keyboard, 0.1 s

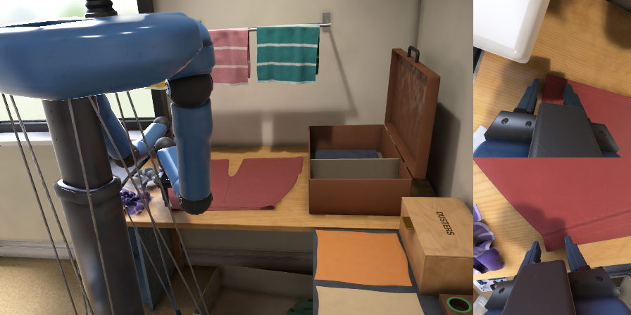R -291 729 1362, 2 100 -1, 99 -2 -11, 50. L -362 730 1802, 4 91 42, 100 -4 0, 50. Base. Camera 1516, -3 38 92, 100 8 0

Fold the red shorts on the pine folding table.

L> f1
